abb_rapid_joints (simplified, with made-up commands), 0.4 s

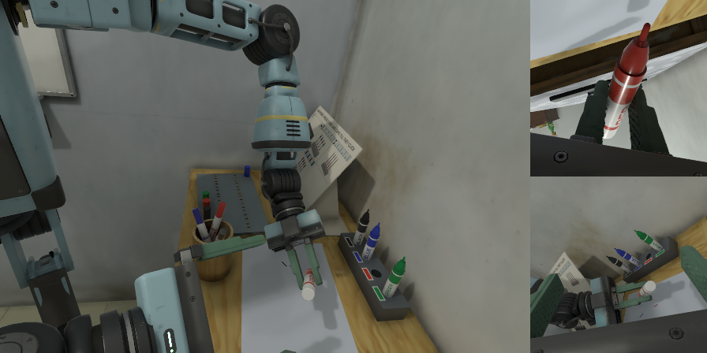R joints 61 -14 -73 58 119 -20 140, 421 333 244, 7 99 -10, 75 -12 -65, 110. L joints 20 87 -71 98 -101 -35 141, 346 506 90, 84 -25 -48, 49 72 48, 20. Torso joints 490. Base. Camera 563 194 503, -68 55 -49, 58 81 11
T_ROB_R: MoveAbsJ [60.7,-13.6,-72.7,58.1,119.1,-20.2,140.1], v10, fine, tool0;
T_ROB_R: g_MoveTo 110.0;
T_ROB_L: MoveAbsJ [20.5,87.5,-71.5,98.0,-101.3,-34.6,141.1], v10, fine, tool0;
T_ROB_L: g_MoveTo 20.3;
Set_torso [489.7];
Set_base [0.0,0.0,0.0];

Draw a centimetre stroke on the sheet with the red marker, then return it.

T_ROB_R: MoveAbsJ [60.7,-13.7,-72.7,58.1,119.1,-20.2,140.1], v10, fine, tool0;
T_ROB_L: MoveAbsJ [20.2,102.1,-73.3,110.5,-77.0,-43.6,102.0], v300, fine, tool0;
T_ROB_L: g_MoveTo 17.7;
Set_base [0.1,-0.2,0.0];
